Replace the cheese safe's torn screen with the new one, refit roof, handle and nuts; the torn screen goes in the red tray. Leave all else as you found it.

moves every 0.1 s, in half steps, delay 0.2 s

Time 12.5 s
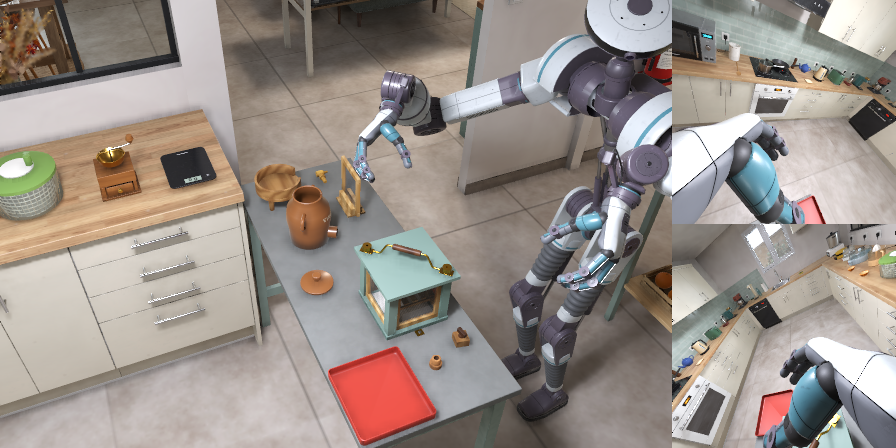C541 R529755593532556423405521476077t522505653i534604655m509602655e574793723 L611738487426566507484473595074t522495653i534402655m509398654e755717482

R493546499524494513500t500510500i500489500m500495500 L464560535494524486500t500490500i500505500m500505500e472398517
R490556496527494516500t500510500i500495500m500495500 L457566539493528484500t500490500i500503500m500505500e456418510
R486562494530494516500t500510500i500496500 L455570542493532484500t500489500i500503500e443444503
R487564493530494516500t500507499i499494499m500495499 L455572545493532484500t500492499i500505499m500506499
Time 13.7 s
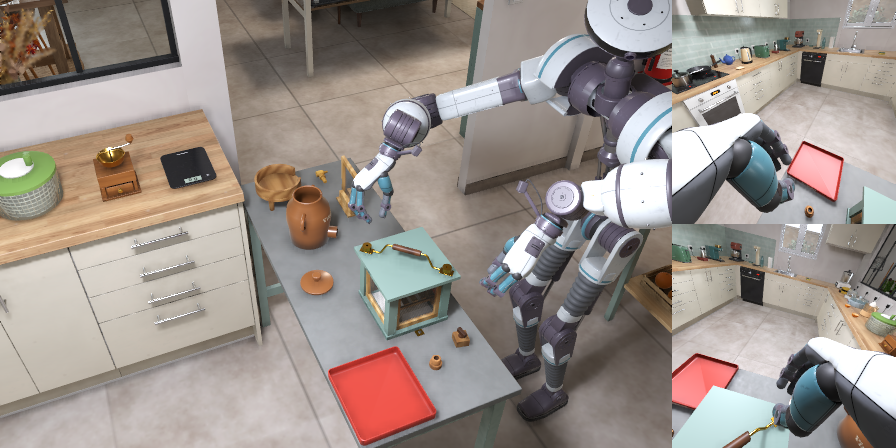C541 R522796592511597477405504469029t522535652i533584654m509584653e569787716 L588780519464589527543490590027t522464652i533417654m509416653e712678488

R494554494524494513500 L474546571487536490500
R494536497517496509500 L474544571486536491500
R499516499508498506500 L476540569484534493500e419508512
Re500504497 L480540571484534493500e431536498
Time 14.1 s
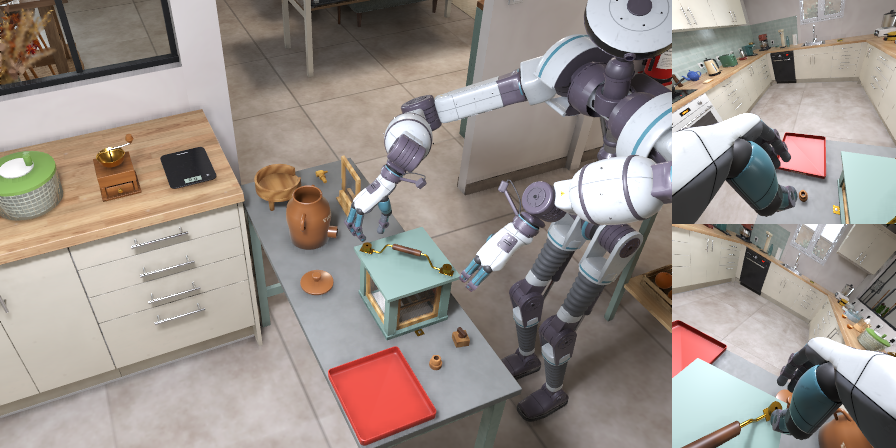C541 R520809592502600498406501466039t521528653i534588655m509588654e567786711 L583791534479595525564494576039t521472653i534412654m509412654e692674493

L483540568484534493500e439550490
L483534568484534493500e441554491
L487536566484534493500e438540503
L490542566486534494500e436540507
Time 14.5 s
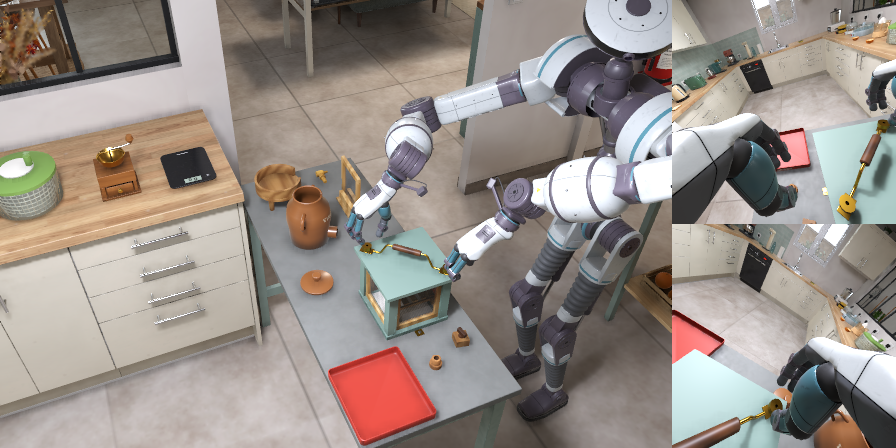C541 R519810592500600500406500465039t521528653i534588655m509588654e567786711 L578799549490598516582498558039t521472653i534412654m509412654e677683492

L487528566484534496500e442530512
L491532562484532496500e442536512
L493526549489526497500e456534507
L496518533493518499500e470520507
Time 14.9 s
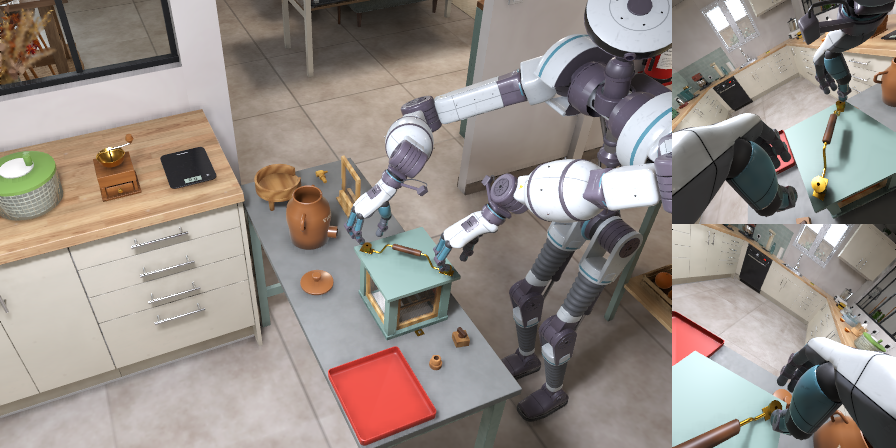C541 R519810592500600500406500465039t521528653i534588655m509588654e568786711 L577806561498600507593499538039t521472653i534412654m509412654e666688494

L500508514497508500500e487506504
L501500504e497504500
L501500501500500500500e500504497
L500500500
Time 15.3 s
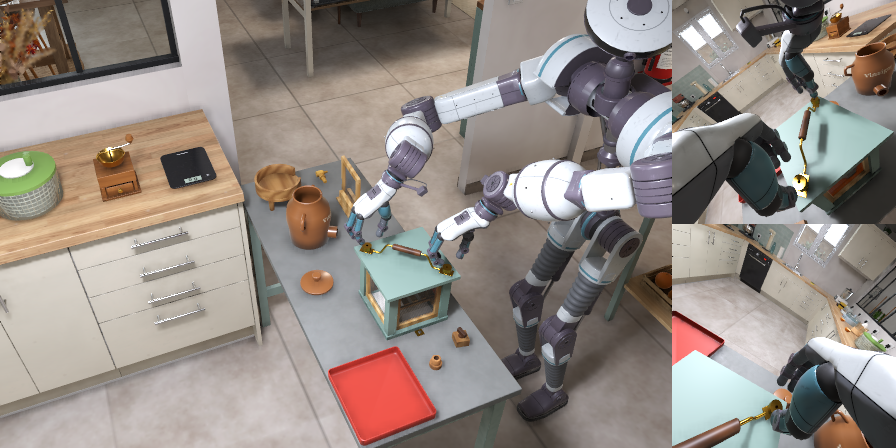C541 R519811592500600500406500465039t521528653i534588655m509588654e568786711 L576811568500600500597500525039t521472653i534412654m509412654e658692496

hold
hold
hold
L500498500
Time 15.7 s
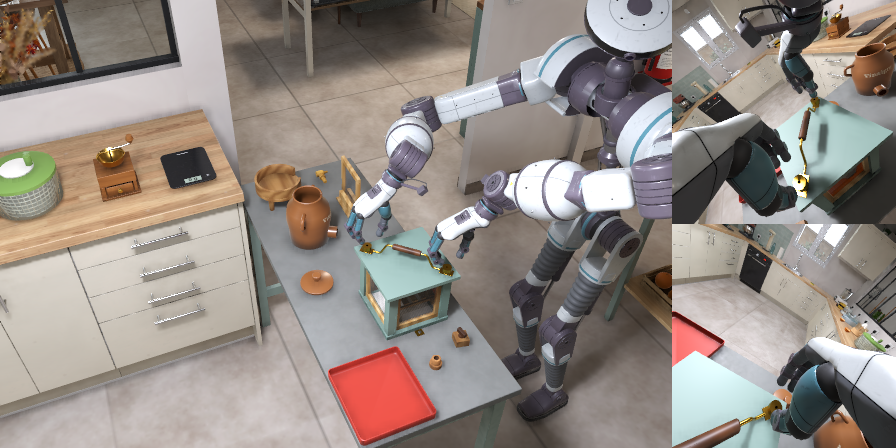C541 R520810592500600500406500465039t521528653i534588655m509588654e568786711 L576810568500600500597500525039t521472653i534412654m509412654e658693496

L500490500
L500482500
L500486500
hold
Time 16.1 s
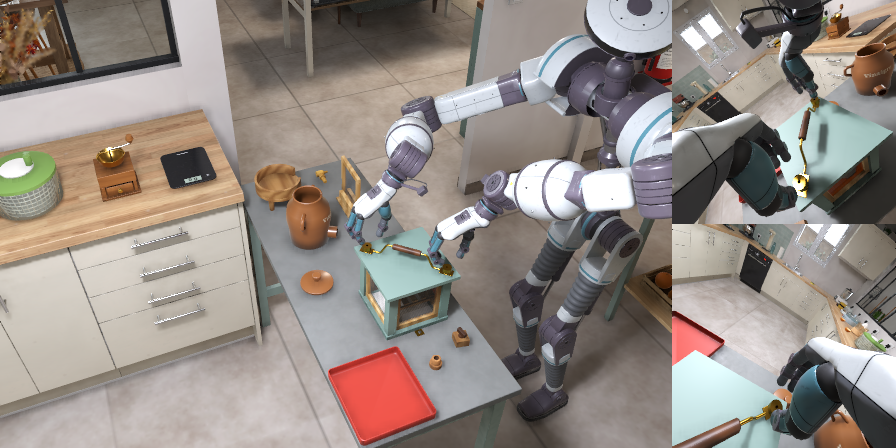C541 R520811592500600500406500465039t521528653i534588655m509588654e568786711 L576810568500600500597500525039t521472653i534412654m509412654e659692496

hold
hold
hold
L501498499
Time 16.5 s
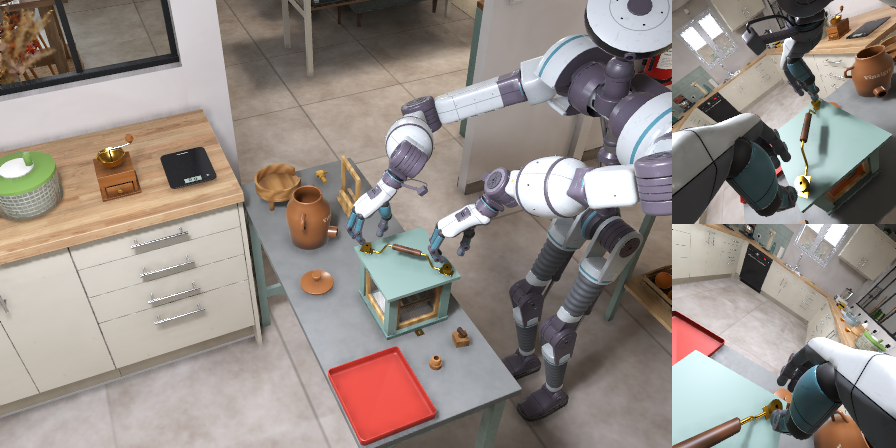C541 R520811592500600500406500465039t521528653i534588655m509588654e568786711 L576808568500600500597500525039t521472653i534412654m509412654e659691496

L503496492
R500500500 L504492479499500501500
L507490468
L510486459496498501500
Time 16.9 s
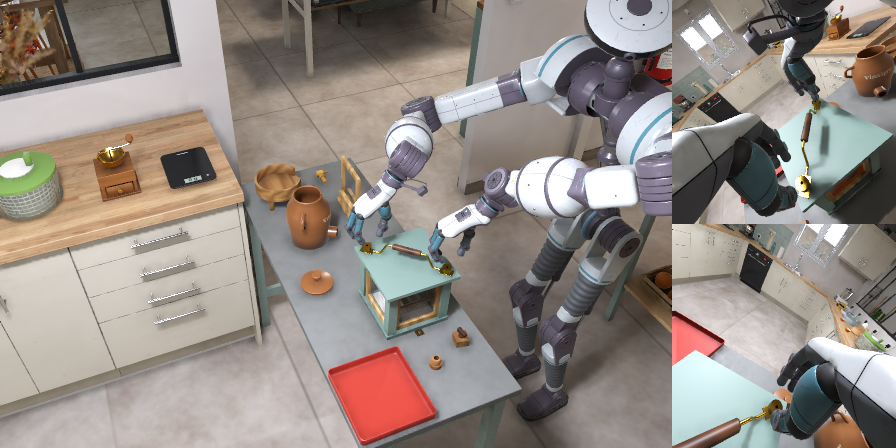C541 R520811592500600500406500465039t521528653i534588655m509588654e568786711 L576808568500600500597500525039t521472653i534412654m509412654e660691496

L513484451496498501500e544482487
L514480444496498501500
L519476439496498501500
L526476435497498503500
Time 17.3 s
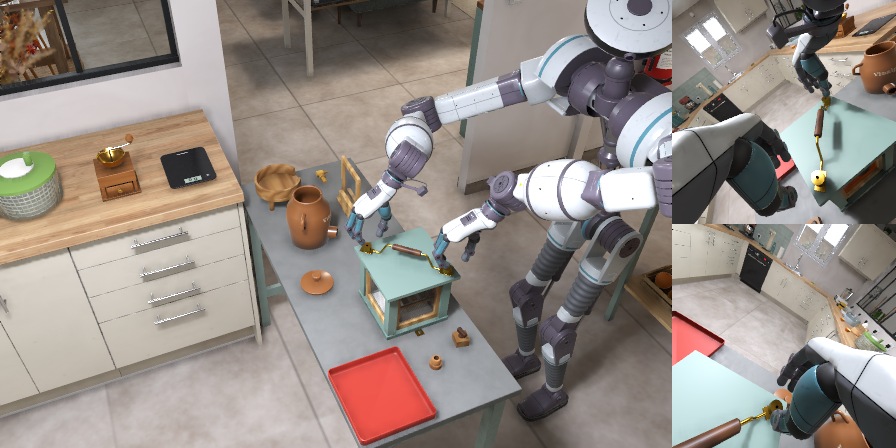C541 R520811592500600500406500465039t521528653i534588655m509588654e568786711 L578805559499600498597502525039t521472653i534412654m509412654e668689493

L529476432497500503500e579496478
L533476431497500503500e585492481
L536476434497498503500e589502479
L537476438499498504500e595508479
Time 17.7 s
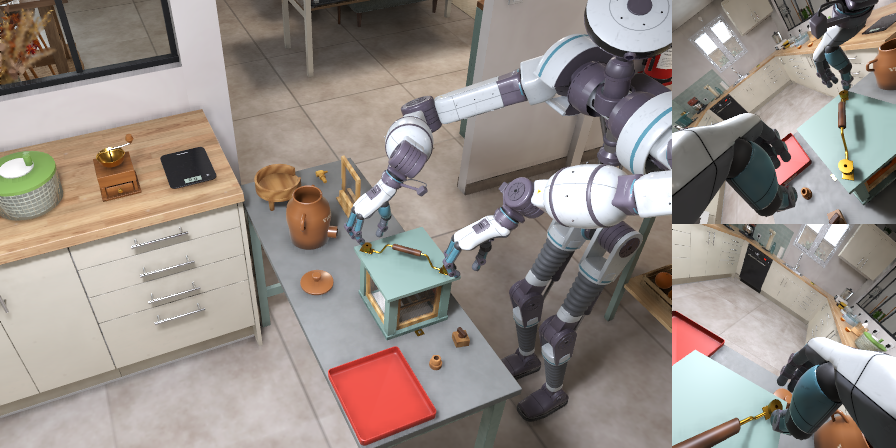C541 R520811592500600500406500465039t521528653i534588655m509588654e568786711 L584799543497600495597505526039t521472653i534412654m509412654e689687486

L538478442500500506500e595516482
L541484448500502506500e595524482
L541488456503504506500e595536482
Re501492501 L537484463504504507500e595540488
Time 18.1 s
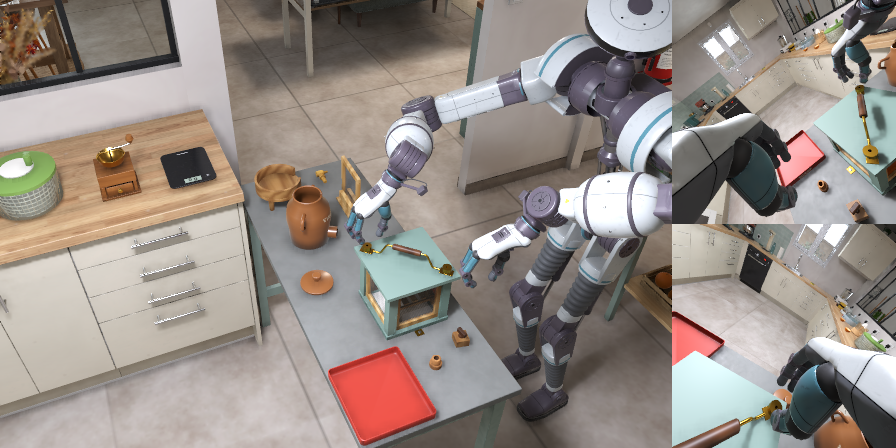C541 R520810592500600500406500465039t521528653i534588655m509588654e568786711 L591794531493600495596508526039t521472653i534412654m509412654e706689483

L535492473504504507500e586546491
L533500485506506509500e579556492
L524496493507508510500e575564493
L520496500506508511500e566566496
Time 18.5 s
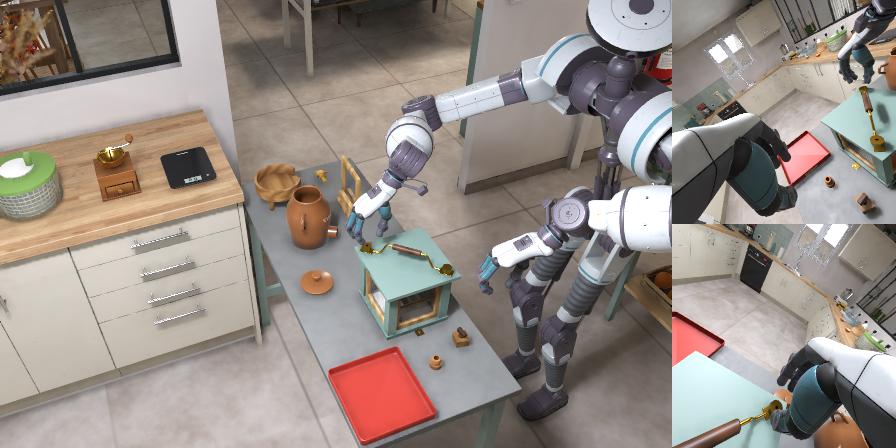C541 R520811592500600500406500465039t521528653i534588655m509588654e568786711 L600792523487599499596513523039t521472653i534412654m509412654e731702479

L518500507506508511500e559568497
L514504514507510510500
L507498521507512513500
L503498525507512513500
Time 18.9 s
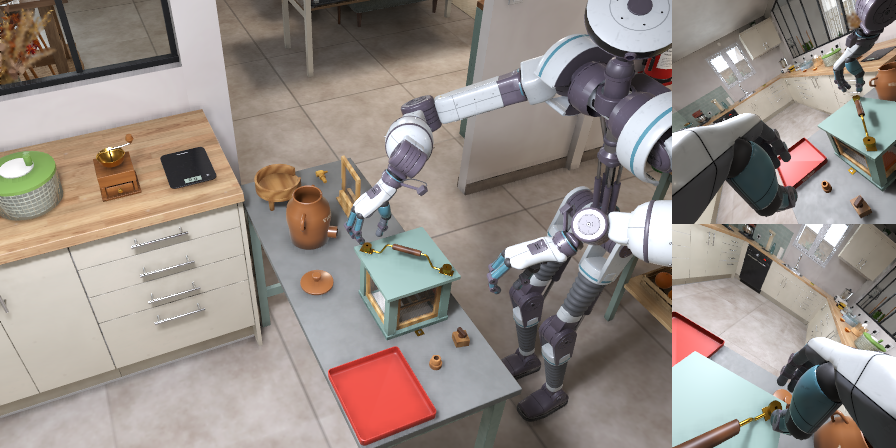C541 R520811592500600500406500465039t521528653i534588655m509588654e568786711 L603792524479598504596520518039t521472653i534412654m509412654e741714479

L500500528506510511500
L497498528506510511500
L494496528506510511500e513560501
L494496528504510510500e508558503
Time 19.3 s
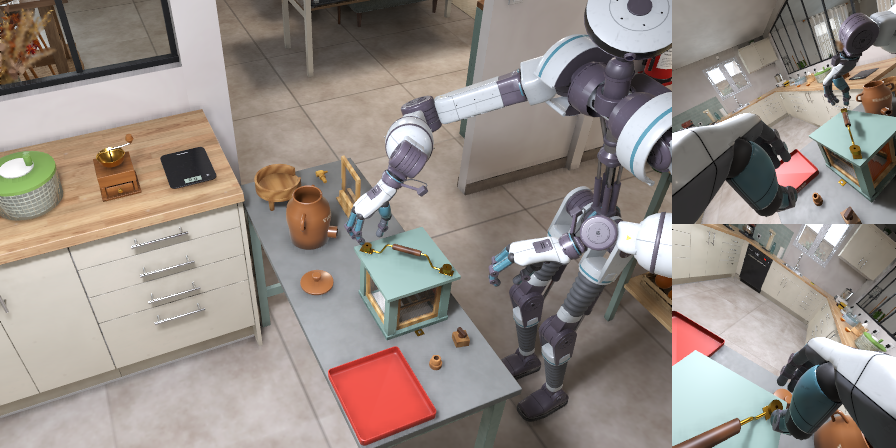C541 R520811592500600500406500465039t521528653i534588655m509588654e567786711 L604791529471595511595528511039t521472653i534412654m509412654e748729479

L496498527503508508500
L494496523503506508500
L494496517504506507500
L496496513501504504500
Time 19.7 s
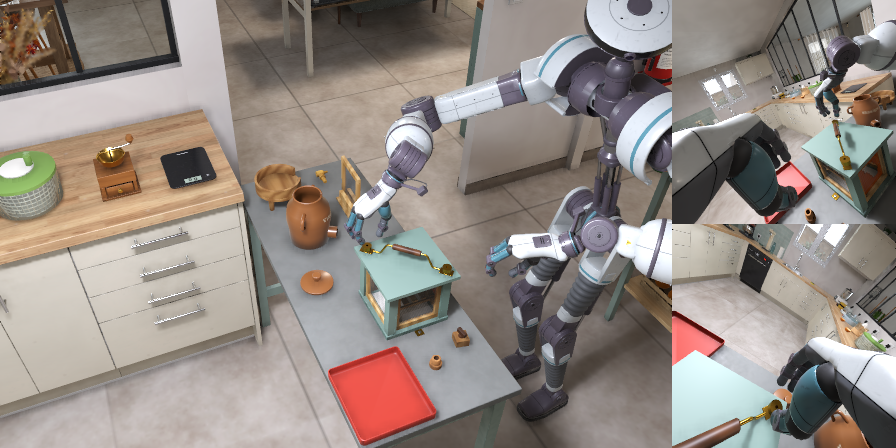C541 R520811592500600500406500465039t521528653i534588655m509588654e567786711 L603790536465592516594535505039t521472653i534412654m509412654e750742479

L497498508500502503500
hold
hold
hold
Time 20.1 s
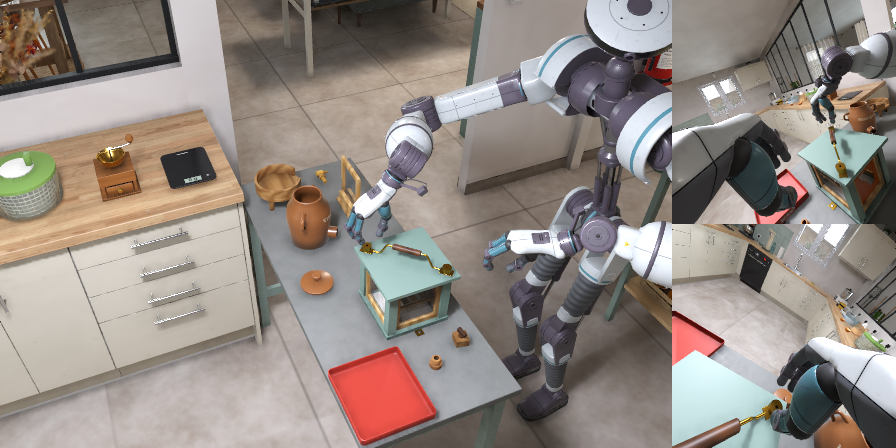C541 R520811592500600500406500465039t521528653i534588655m509588654e567786711 L602789539462591518592539503039t521472653i534412654m509412654e750747480

L500502500
hold
L500504497501498499500
L497506494503496497500
L497510494503496497500e497510500
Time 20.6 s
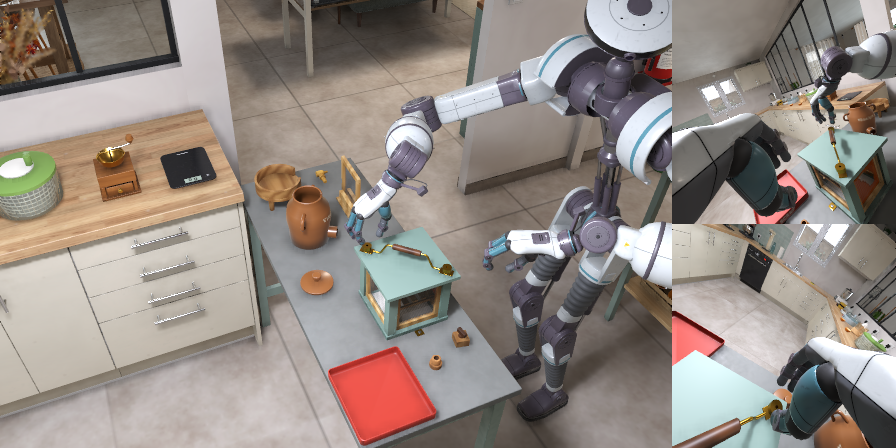C541 R520811592500600500406500465039t521528653i534588655m509588654e567786711 L601790539461590518592539503039t521472653i534412654m509412654e750748480

L497512494503496497500e497510500
L496514493501494496500e493522501
L494516494503492494500e490530501
L493516496504492496500e489532503
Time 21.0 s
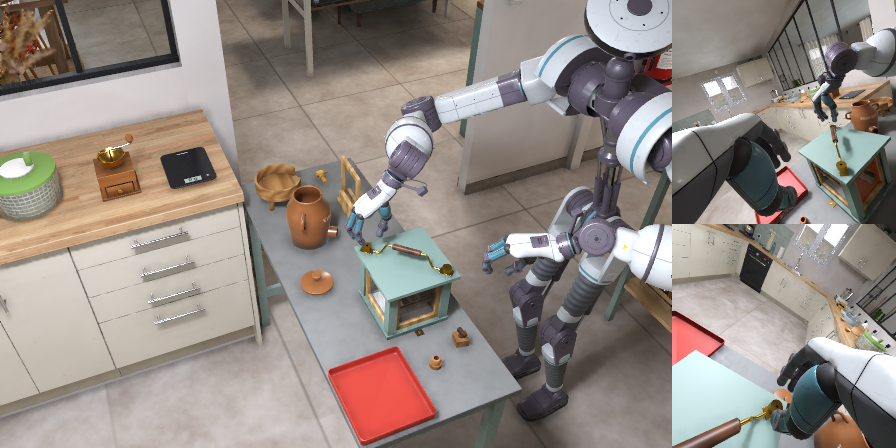C541 R520811592500600500406500465039t521528653i534588655m509588654e567786711 L601792538463591519593537506039t521472653i534412654m509412654e750750480

L492520497503492494500e484532501
L490522499504492493500e482534501
L489522503504492493500e479536501
L487524504504492493500e475542503
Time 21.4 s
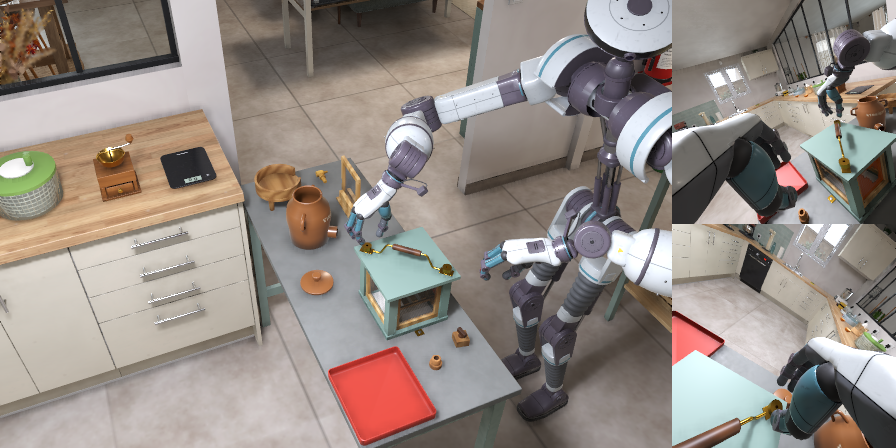C541 R520811592500600500406500465039t521528653i534588655m509588654e568786711 L599796537466592519594532513039t521472653i534412654m509412654e746758480

L484524507504492493500e469540503
L483522511504494490500e465542501
L480520517504494490500e458540503
L479526521504494490500e455540503
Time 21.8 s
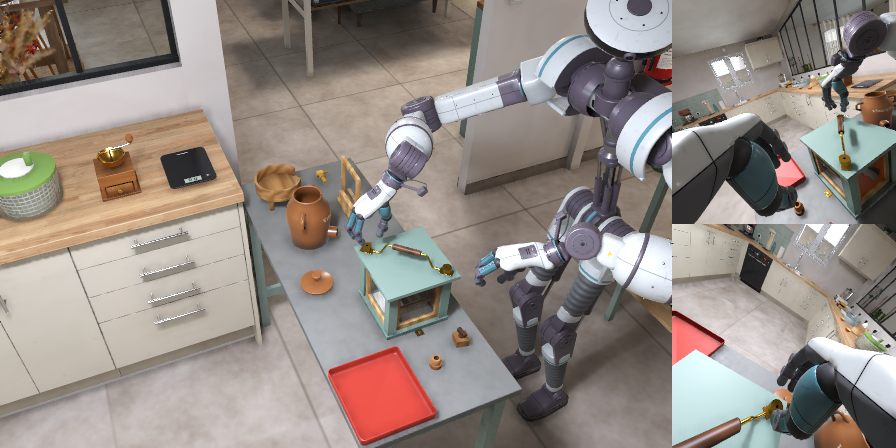C541 R520811592500600500406500465039t521528653i534588655m509588654e567786711 L596801538470593521595526520039t521472653i534412654m509412654e740767481

L477522523501496490500e449536503
L477522528501496490500e443534503
L474518531500496492500e441528503
L474516531499498490500e438524503
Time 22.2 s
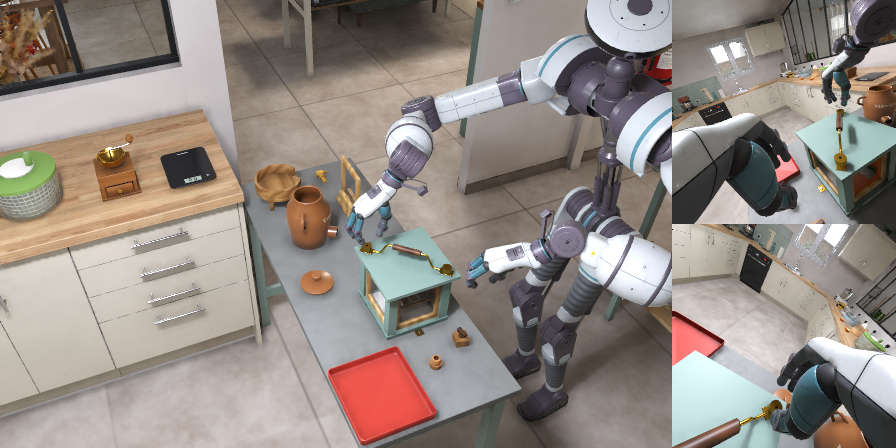C541 R520811592500600500406500465039t521528653i534588655m509588654e567786711 L593806542476594522595519524039t521472653i534412654m509412654e732774481

L474512534497498489500e434520504
L476512535497498489500e432518505
L476508535496500490500e434512504
L477510537494500491500e432508502
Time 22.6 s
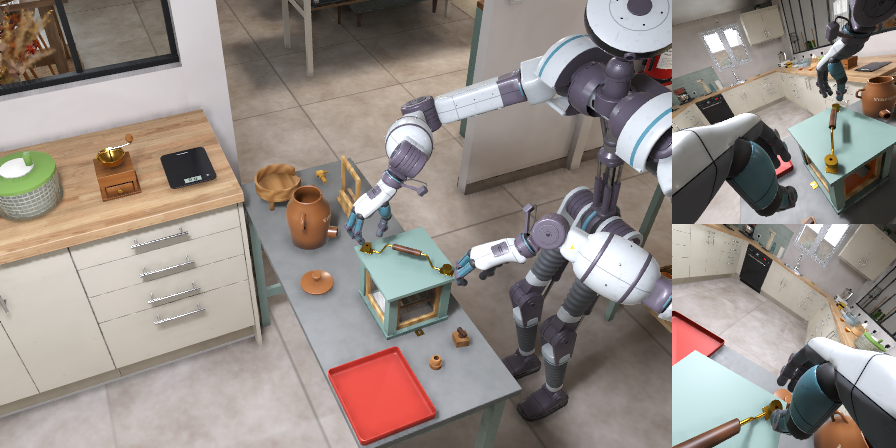C541 R520811592500600500406500465039t521528653i534588655m509588654e568786711 L587810551484596521596511526039t521472653i534412654m509412654e715780482

L479504535494500491500e431502504
L479502532492500491500e434496504
L480500531492502491500e436494507
L483500528492502491500e439492507
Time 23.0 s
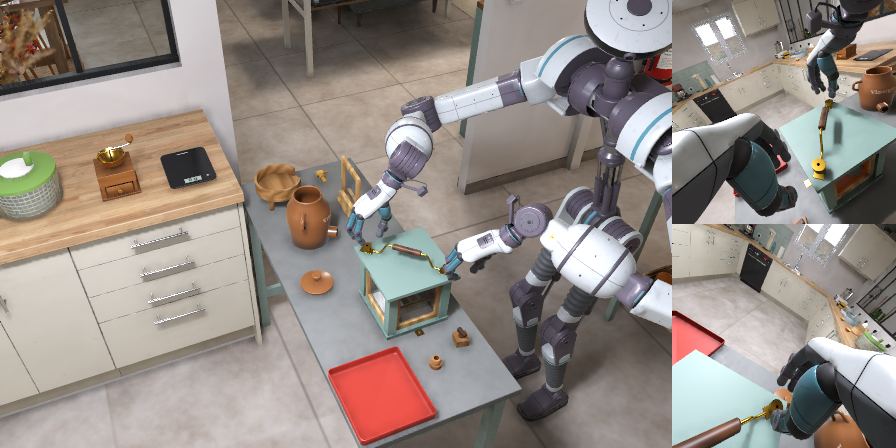C541 R520811592500600500406500465039t521528653i534588655m509588654e567786711 L583812557490598518597505526039t521472653i534412654m509412654e704781483

L486500525492500494500e443490505
L486498523490500496500e448488507
L487496521490500496500e450486507
L489494517493500496500e456484507
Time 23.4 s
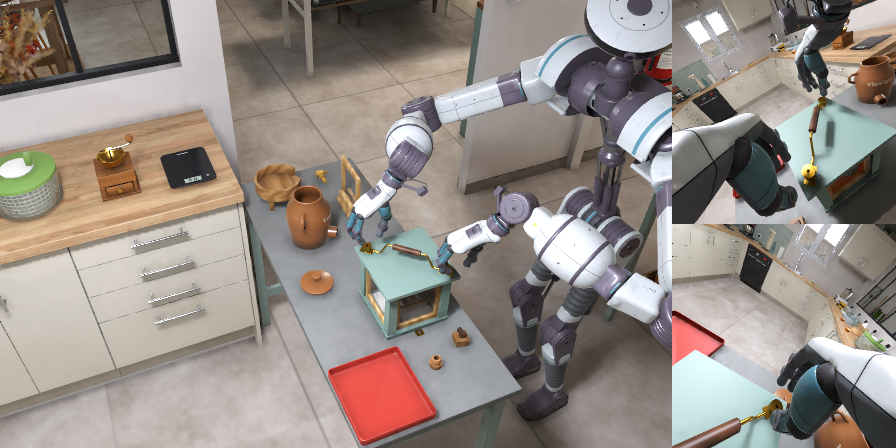C541 R520811592500600500406500465039t521528653i534588655m509588654e567786711 L579812563495599511597502525039t521472653i534412654m509412654e690779484

L493500516493500496500e463488505
L493498513492500497500e466488505
L493494510493500499500e472488506
L494498508496500499500e479490504
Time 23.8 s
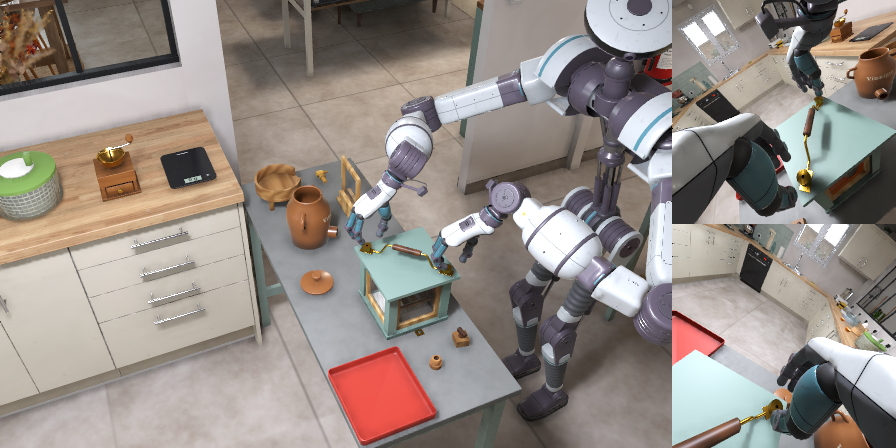C541 R520811592500600500406500465039t521528653i534588655m509588654e567786711 L577811567499600504597500525039t521472653i534412654m509412654e679776486

L496500504497500497500
L499498501
hold
hold
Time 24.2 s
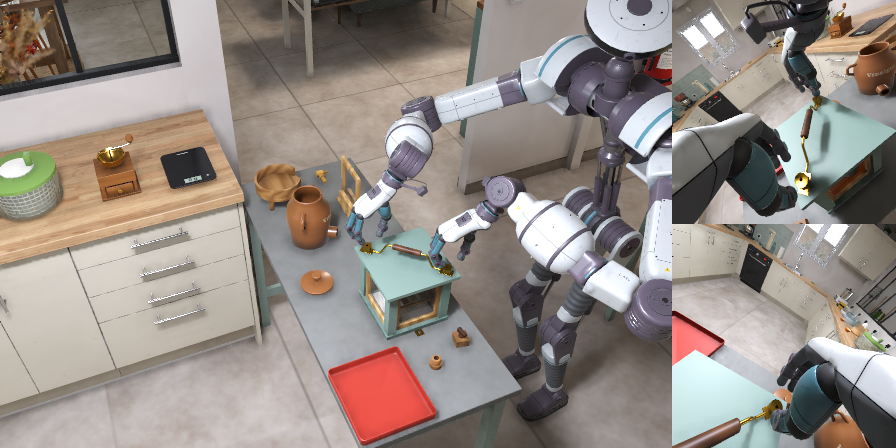C541 R520811592500600500406500465039t521528653i534588655m509588654e567786711 L576811568500600500597500525039t521472653i534412654m509412654e675774486

hold
R496518504t500502500i500497500m500498500 L499518507t500498500i500502500m500502500
R493536510t500503500i500498500m500499500 L499538513497502500500t500497500i500501500m500501500
R493542510499502499500t501510498i500495499m500496499 L499544513t501490498i500504499m500504499
R493534507t500501500i500499500m500498500 L499538510t500499500i500501500m500502500
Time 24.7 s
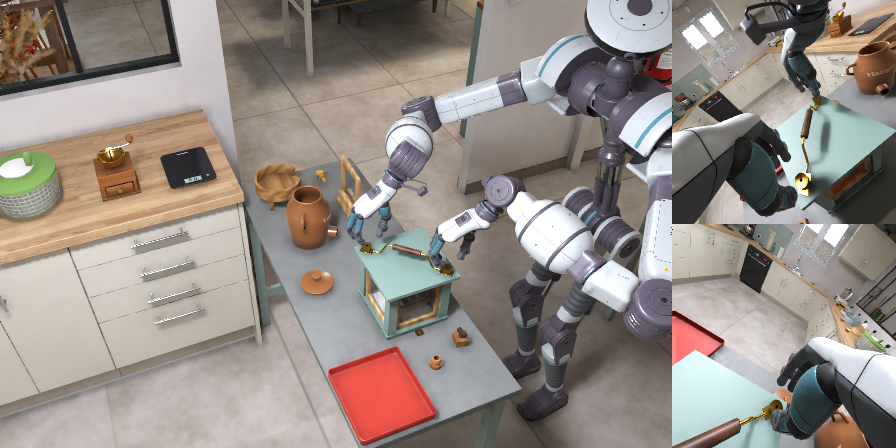C541 R519812592500600500406500465039t521529653i534587655m509588654e568786712 L576812569500600500597500525039t521472653i534413654m509412654e675775487

R496530504500500500500t500506499i500496499m500497499 L501532504t500495499i500503499m500503499
R501526501t499496501i500501500m500500501 L503528500t500504501i500499501m500500501
R503514500 L501516499t500497500i500501500m500501500
Lt500503501i500499501m500499501
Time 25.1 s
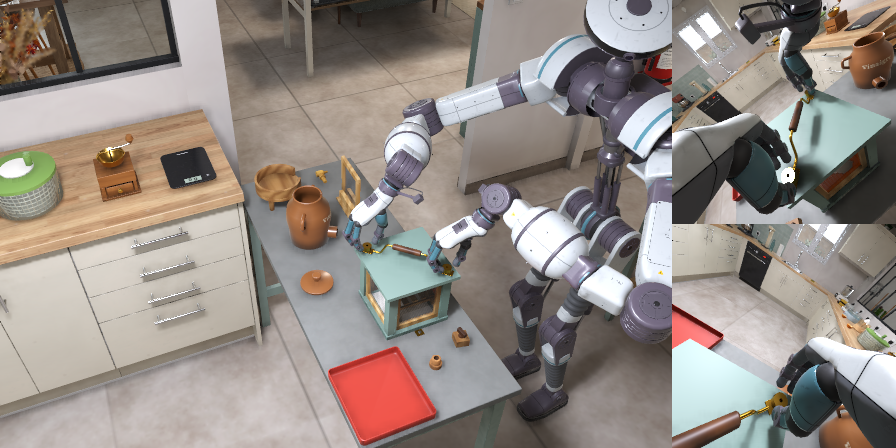C541 R518820594501600500406500466030t522534653i534584654m509585654e570790713 L575820571500600499597500524031t522467652i534415654m509415654e675780489

hold
Rt500502500i500499500m500498500
Rt500506500i500496500m500494500
Ri500493500m500491500 Lt500501500
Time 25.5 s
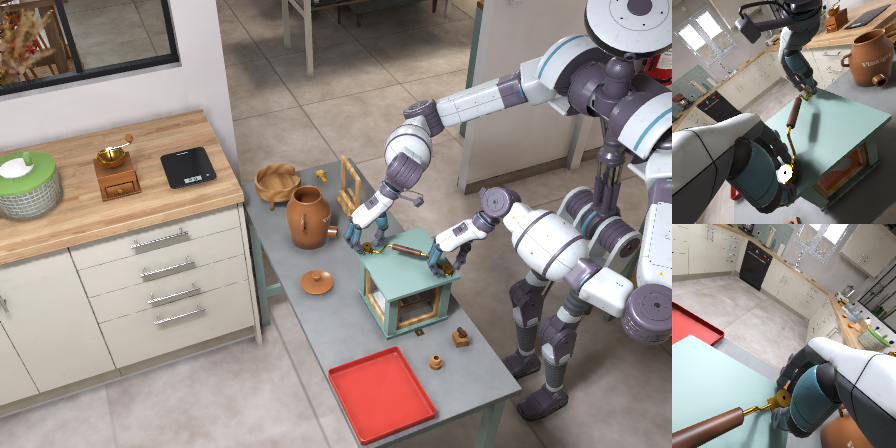C541 R518822594500600500406500466033t521531653i534585654m509585655e570791714 L576822571500600499597500524033t522468653i534415655m509415655e676781489

R500500500t500505500i500491500m500494500
Rt500504500i500496500m500495499
Rt500503499i499500500m500497499
Rt501510497i499497499m500494498
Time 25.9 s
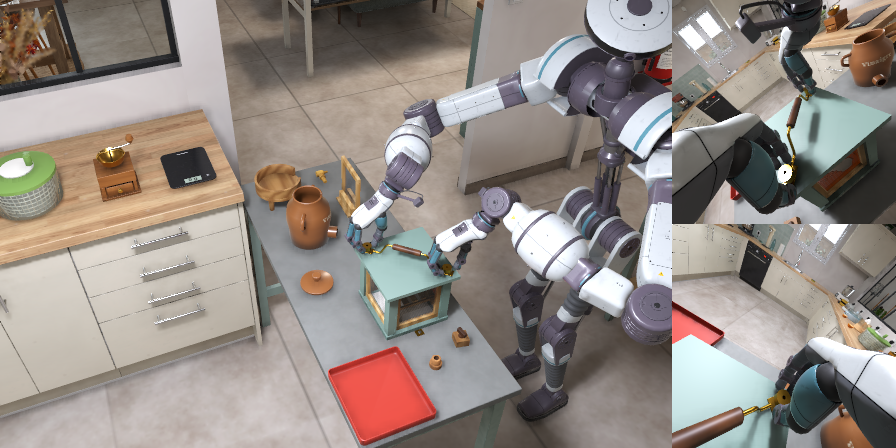C541 R518822594500600500406500466021t521536654i534578655m509578655e570791714 L576822571500600499597500524034t521469653i534415655m509415655e676781489

Rt501516495i499494497m500492496
Ri499493498
R500500500500496500500t501516496i499492498m500491497 L500500500500504500500
R500498500500486500500t501515496 L500500500500514500500e509486492
R500500500500456500500i499493498e496478533 L500500500500544500500
R500500500500426500500e484436555 L500500500501574499500
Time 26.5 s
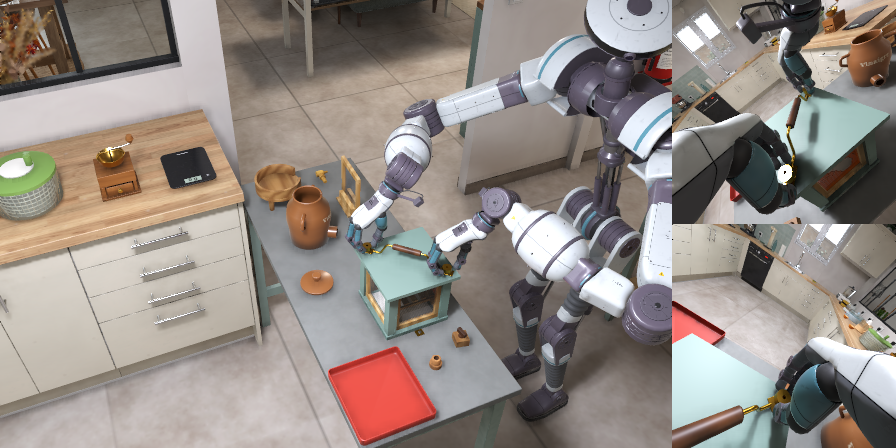C541 R518822594500600500407500463019t522538653i534577654m509577655e570791714 L576822571500600499598500521034t521469653i533414655m509415655e676781489

R500502500499416499500t501518495i499493498m499491496e473404558 L503502503501584499500
R500502500497420497500t502520493i499492497m499489495e472398542 L500502500501580499500i501501499
R500502500499424496500t502523493i498490497m499488495e474406523 L499502499501576499500
R499502501499428496500e482430504 L497498497503572500500e496462490
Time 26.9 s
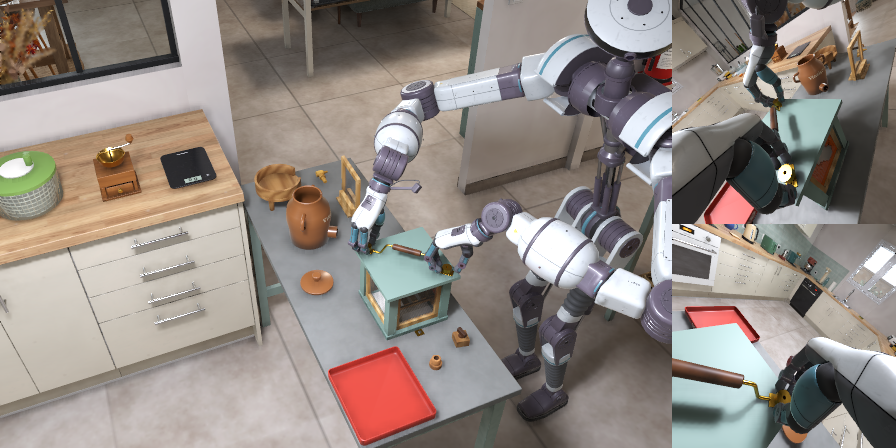C541 R518822594500600501438500422018t522538653i534577654m509577655e567778723 L576823571500600498595499470034t521469653i533415655m509415655e683772483

R499502501497430497500t501522493e486462489 L499498499504570499500i500500501
R499502501499430499500 L499498501504570499500
R497502500500430497500 L497500503501572499500m501497500
R497502500500426497500 L496500501500576497500e448502518
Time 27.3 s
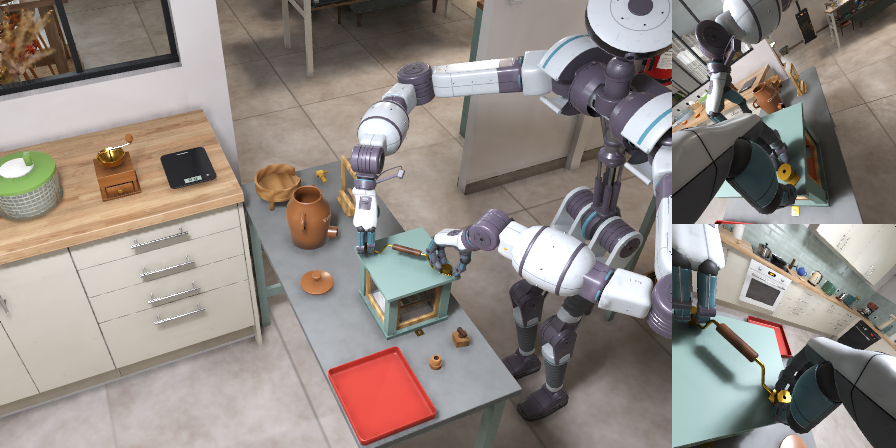C541 R518822594500600500488500401017t522539653i533577654m508577655e563763725 L576822570500600499566499425033t521469653i534415655m509416654e682765481

R499502499501422499500 L497500500500578497500e436494521
R499502499501414499500 L497500500500586497500
R500504500503404500500 L499500501500596497500
R501504501503394500500t499522493i499488496m500491496e486482373 L500500503500604497500e401502550
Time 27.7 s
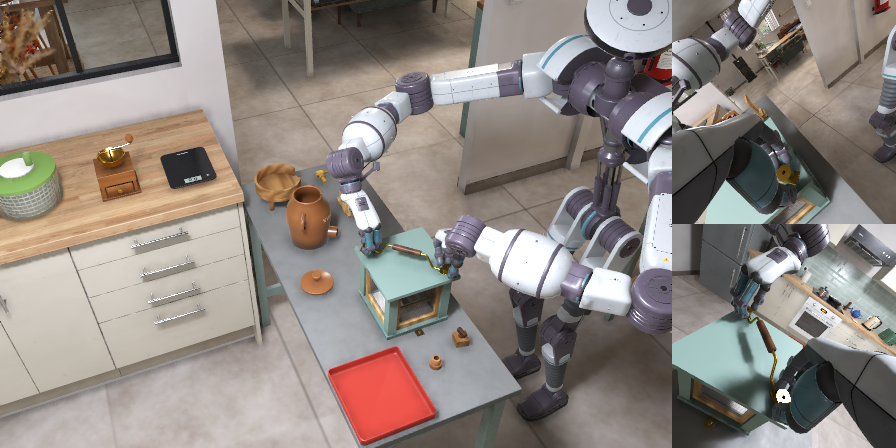C541 R517821594500600499543499410018t523539653i532579655m508575654e560766714 L575822570499600499514499401034t521469653i534415655m509414654e672765485

R499504501504390501500 L499498504499610496500m500501500
R499504501504390501500 L497498503497612497500t500497500i500505499m500503500e395488562
R500502500504390501500 L499502504497612497500t500493500i500507499m500506500
R499502501506412500500t501511497i499494498m500495498e506468404 L500498503497588497500t500490500i500506500m500509500e429480548
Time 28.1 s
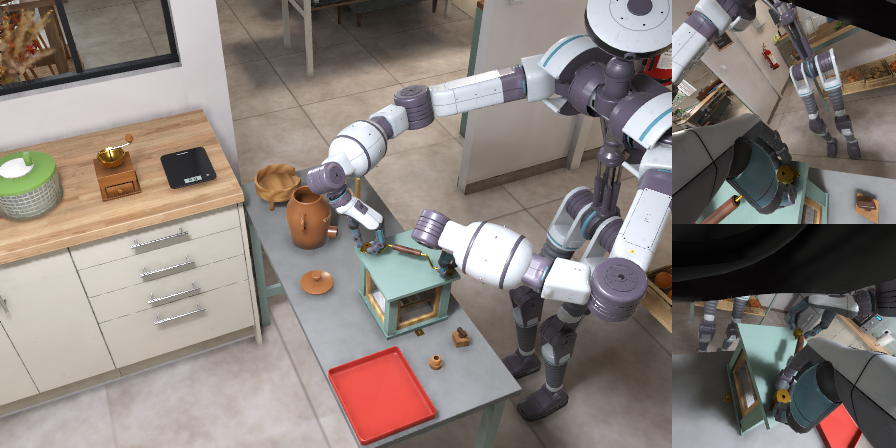C541 R518822594501600498597499478017t521539653i534578654m508575654e558762682 L575823570500600501431500427032t521469653i534416655m509415654e648765498

R499502501507452501500t501500500i500501500m500499500 L500498503497548497500t500496500i500504500m500505500e460476525
R500500503506482503500t501499500m500501500 Lt500502500i500504500m500501500
L501498501496504499500t500495498i499502499m499503498
Rt500500499i500501500m500501500 Lt501485496i499505498m499506497
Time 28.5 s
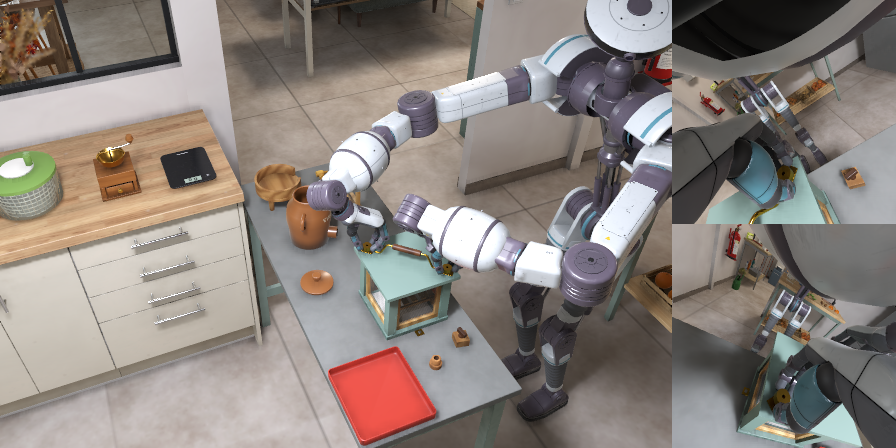C541 R518822593501600500598499520019t522538653i534579654m508576655e559758669 L575823570501600501408501461021t522464654i534422655m510421655e639762503

R497502503t500500499m500501500 L499500501t502478494i499507498m499509497
Rt500496500i500505500m500505500 Lt501483496i499505499m500507498
Rt500493500i500506500m501509499
Rt500495501m501509500 Lt500483495i499506498m500509497
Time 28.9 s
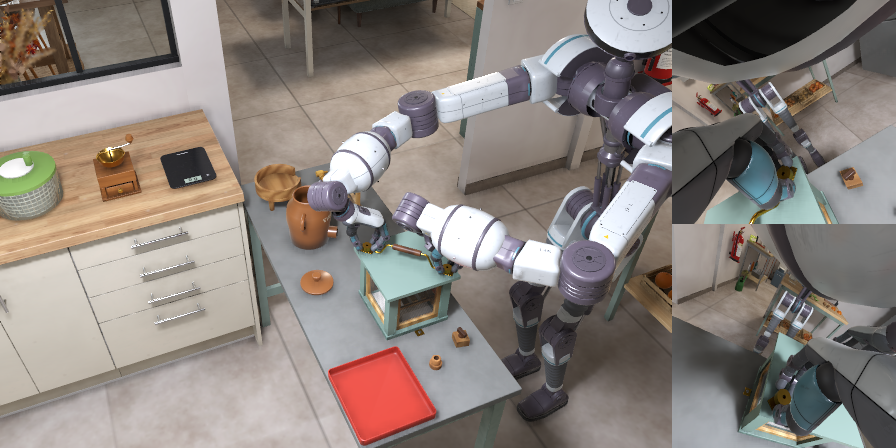C541 R518822593501600500598499520022t521536652i534580654m508578655e559757669 L575823570501600499407501462018t522461653i534424654m509422654e638762504

Ri500502500m501508500 Lt500480493i499508497m499510496
R500502500500502500500m501505501e497492506 L501500501500498500500t501478493i499509497m499511496e500492497
R500502500500506500500m501504501e496488507 L501500501500494500500e500484494
R501502501500532500500e493488530 L501500501500470500500e516476482
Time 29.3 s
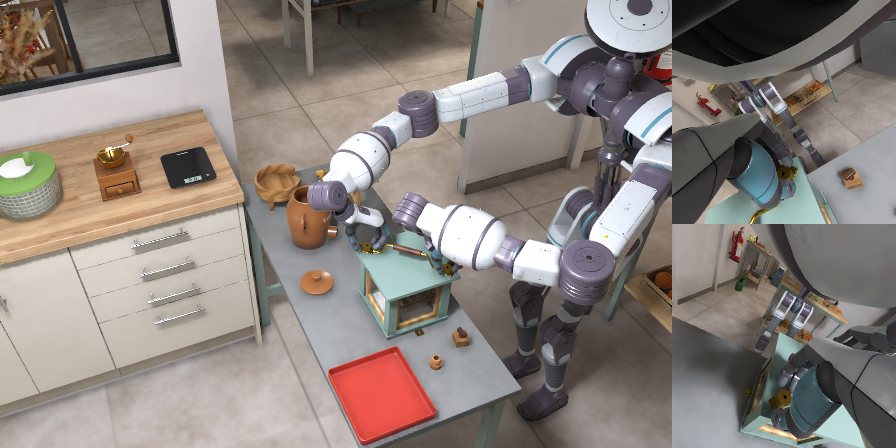C541 R518822594501600501598499520035t521531653i534585654m509586653e559757669 L575823570501600499408501462018t522461653i534424654m509422654e638762504

R501502501500574503500 L501498501501428501500t500478493m500510496e548484461
R500502503500600503500m500502502 L501500501501400501500e579514447
R503504500497608500500 L501500501501394501500t502481494i498506498m500509496
R504506496497608500500 L500498500501394501500t502478492i498507497m500509496
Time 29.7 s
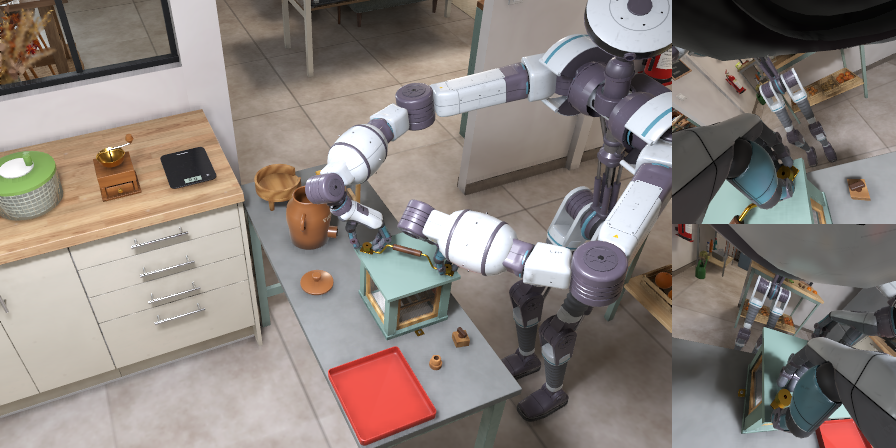C541 R517822595500600502599501483035t521531653i534585654m511587653e557755676 L575823570501600498428500431017t521461653i534425654m509422654e643758500

R500498500499606501500m499500501 L501498499503394503500e599498447
R500494500496602501500m499497500 L501498499501400504500t502479493i498509497
R497496494494594503500m499496499 L500498500501410504500i498508498m499510496
R496504493496586501500m500497499 L499498499503418503500
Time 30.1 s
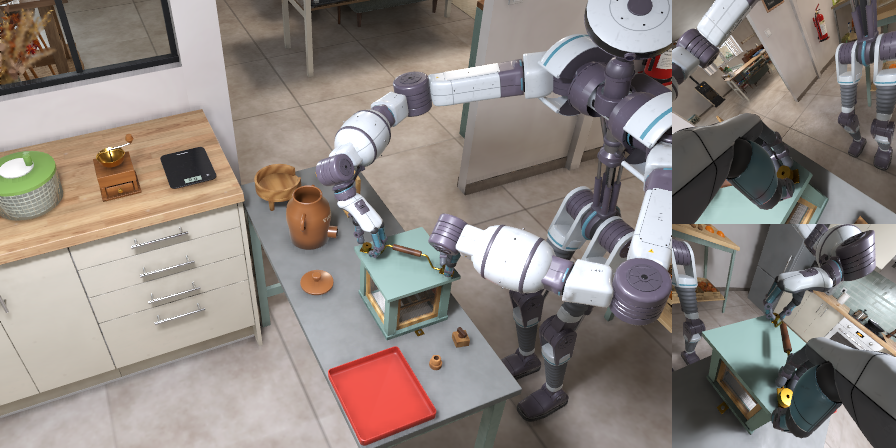C541 R518822595501600503550502414033t521531653i535581653m509588656e558760709 L576823571501600498508498400017t521461653i534425653m509422654e667760486

R499506496497578500500e510480569 L499498499503426503500e552480476
R501500499496570501500 L499498499500432503500
R501496501496566501500 L499498499500436503500e535510490
R501498501497564500500e508492531 L499500499500438503500e533544502
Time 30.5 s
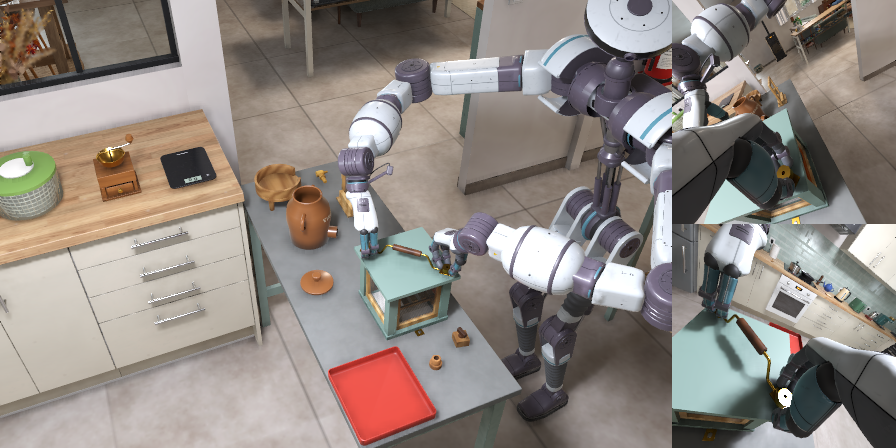C541 R518822594501600502500502400034t521531653i534585654m509585655e560757720 L576823571502600500556499417017t522460653i534424654m508422654e677757481

R503500497499564501500e513528518 L499500499499436501500e525566509
R501502496500566503500e516560507 L499500499499434501500e517578517
R499502499500568503500t500501500m500499500e517578494 L499500499499432501500
R497498497500576503500t500505500i500497500m500495500e519594476 L499500499499426501500e484550521
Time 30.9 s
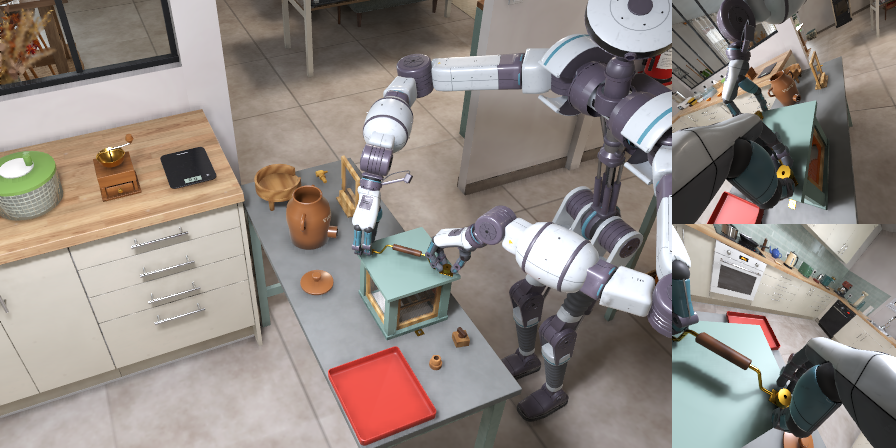C541 R519822594502600501448501415034t521531653i534585654m509585655e563761726 L576823571501600500591499459017t522460653i534424654m508422654e684769482

R497498497500586503500t500508500i500493500m500492500e521604453 L497500497496416501500
R500502497500578503500t500505500i500490500m500494500 L499500496499422501500t500488496i499506498m500506497
R499498499501548504500t500505500i500496500m500499500 L499500496499452501500t500498500i500501500m500501500
R500500497503518503500t500500499i499500500m500498499 L499500496497482500500t499500500i500499500m500499500
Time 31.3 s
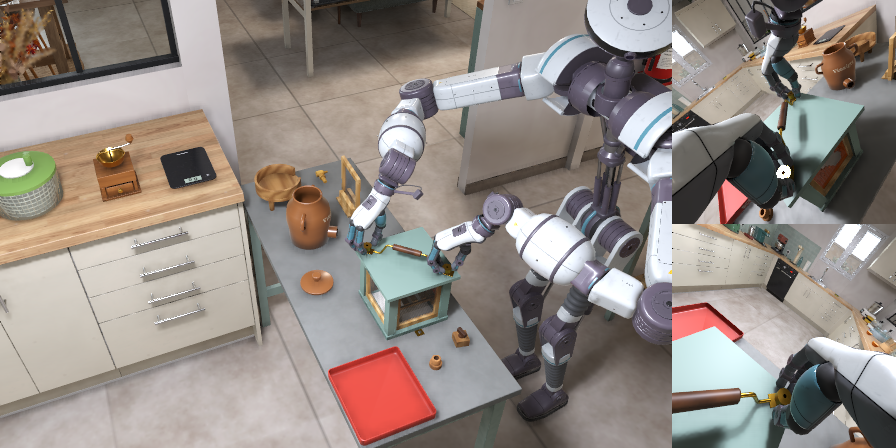C541 R518822594502600499412501452024t521536653i534581654m509580655e566776722 L576822571500600500600500509017t522460653i534424654m508422654e680777486

R501500499503500500500t501508498i499498499m500496498 L500500497497500500500t499500500
R500500500501480501500t502516495i499493498m499491497 L500502497499522499500i499499500m500498500
R500500500500446500500t502518495i499491498m499491497e500476537 L500502497499556499500t499500499i500499500m500498500
R500500500500420500500t501516495i499492498e494450548 L500502497500582497500t499502499i500496500m500495500
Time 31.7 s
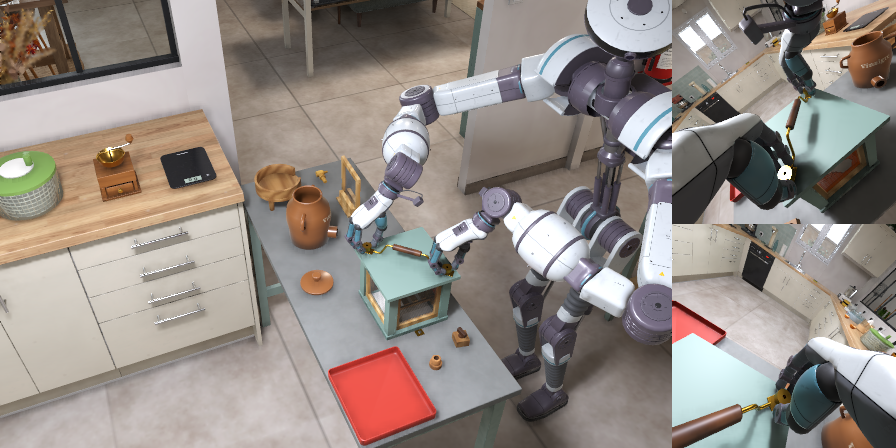C541 R518822594501600500407501462020t521538653i533579654m509578654e566780717 L576822571499600499598501521021t523463653i535421655m508421654e677781489

R500500500499418499500t501518494i499491497m500492496e487426541 L501502499501582499500t499506499i500493499m500495500
R500502500497428497500t501520494i499491497m500491496e481416527 L500502500503574500500t500506500
R500500500497432497500t502521494i498490497m500490496e483426511 L499500499503570500500i499497500e503462486
R500500500500434497500t502521493e486448497 L499500499504568499500t500501501
